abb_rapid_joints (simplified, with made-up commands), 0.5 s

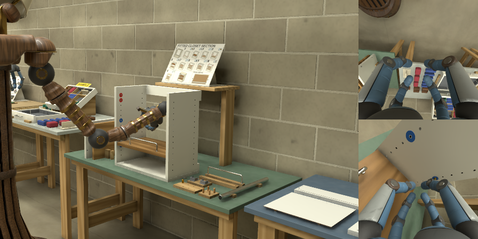R joints 34 33 -6 84 72 -105 5, 757 -347 278, 36 83 -44, 93 -25 28, 27, tips 0 -23 179, 24 0 179, 0 24 179, -23 0 179. L joints 104 83 -65 130 96 -102 -21, 423 551 459, 20 -1 -98, -69 71 -14, 50, tips 0 35 179, 35 0 179, 0 -35 179, -35 0 179. Torso joints 346. Base. Camera -1185 -2014 726, 80 58 -16, 59 -81 2
T_ROB_R: MoveAbsJ [34.4,33.3,-5.6,84.0,71.9,-105.4,4.5], v10, fine, tool0;
T_ROB_R: g_MoveTo 27.4;
T_ROB_R: Set_thumb [0.0,-23.4,178.7];
T_ROB_R: Set_index [23.7,-0.2,178.5];
T_ROB_R: Set_middle [-0.4,23.5,178.9];
T_ROB_R: Set_ring [-23.1,-0.2,178.6];
T_ROB_L: MoveAbsJ [104.3,83.3,-65.4,129.8,96.1,-102.5,-20.7], v10, fine, tool0;
T_ROB_L: g_MoveTo 50.4;
T_ROB_L: Set_thumb [0.0,34.9,178.7];
T_ROB_L: Set_index [35.0,-0.5,178.5];
T_ROB_L: Set_middle [-0.2,-35.1,178.9];
T_ROB_L: Set_ring [-34.7,0.4,178.6];
Set_torso [345.7];
Set_base [0.0,0.0,0.0];

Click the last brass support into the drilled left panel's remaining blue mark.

T_ROB_R: MoveAbsJ [45.1,21.9,-6.0,110.1,57.5,-108.7,-7.1], v300, fine, tool0;
T_ROB_R: g_MoveTo 27.0;
T_ROB_R: Set_thumb [0.0,-23.5,178.7];
T_ROB_R: Set_middle [-0.4,23.4,178.9];
T_ROB_R: Set_ring [-24.2,-0.2,178.1];
T_ROB_L: MoveAbsJ [104.2,83.3,-65.5,129.7,96.0,-102.4,-20.7], v10, fine, tool0;
T_ROB_L: g_MoveTo 50.3;
T_ROB_L: Set_thumb [0.0,34.8,178.7];
T_ROB_L: Set_index [35.1,-0.4,178.5];
T_ROB_L: Set_middle [0.0,-35.1,178.2];
T_ROB_L: Set_ring [-34.2,0.3,178.7];
